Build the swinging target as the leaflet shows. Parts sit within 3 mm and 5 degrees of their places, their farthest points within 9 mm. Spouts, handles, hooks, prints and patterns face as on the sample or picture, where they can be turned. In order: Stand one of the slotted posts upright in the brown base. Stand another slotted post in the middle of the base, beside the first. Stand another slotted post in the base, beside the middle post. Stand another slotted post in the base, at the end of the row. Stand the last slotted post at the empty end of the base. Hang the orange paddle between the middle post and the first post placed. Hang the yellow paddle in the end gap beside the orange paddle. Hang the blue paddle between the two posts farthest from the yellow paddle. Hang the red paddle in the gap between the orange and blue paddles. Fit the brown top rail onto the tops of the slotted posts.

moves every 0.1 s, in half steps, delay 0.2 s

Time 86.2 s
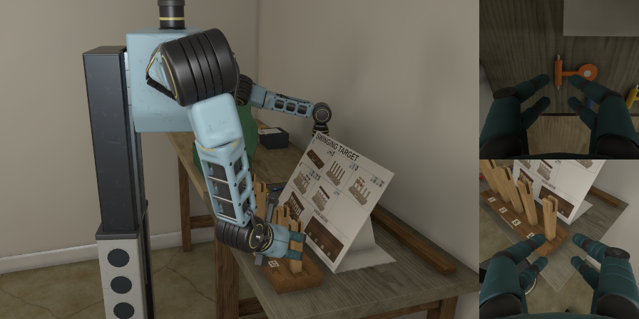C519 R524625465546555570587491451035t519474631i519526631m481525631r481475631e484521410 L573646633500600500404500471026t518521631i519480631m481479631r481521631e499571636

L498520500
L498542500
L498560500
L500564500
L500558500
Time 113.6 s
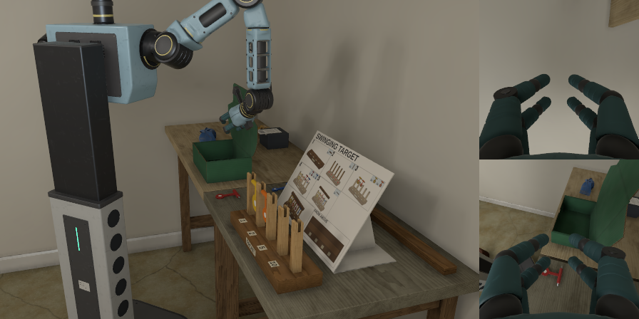C519 R493598622461555574585491552025t519479631i519521631m481521631r481480631e506492584 L366546769489535593507594466023t518520631i519480631m481480631r481520631e333584685

hold
hold
hold
hold
hold
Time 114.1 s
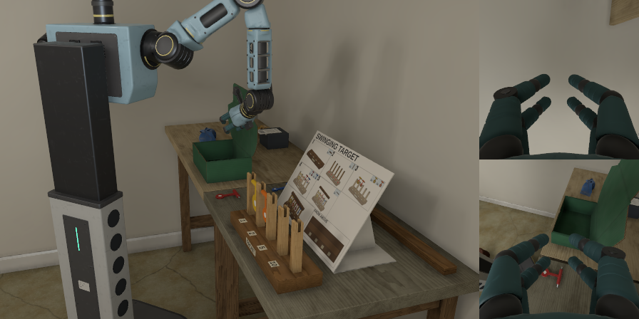C519 R493599622461555574585491552025t519479631i519521631m481521631r481480631e506492584 L367546769489535593507594466023t518520631i519480631m481480631r481520631e333584685

R494498501504494499500
R488498502510484498500e505510487
R479496506519470494500e510518478
R473496505527456491500e514526467
R466496505536444485500e516536458
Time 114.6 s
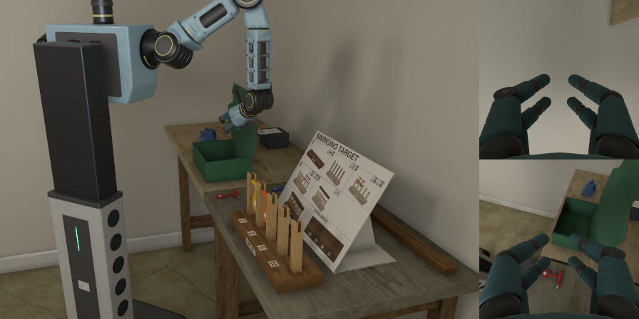C519 R492599622458553573582489556025t519479631i519521631m481521631r481480631e507494582 L367546769489535593507594466023t518520631i519480631m481480631r481520631e333584685

R464502501543432481500e521550451
R465508497550422476500e522560447
R471520489555414469500e522572447
R483534485559406460500e520580447
R498552482564402453500e518590449
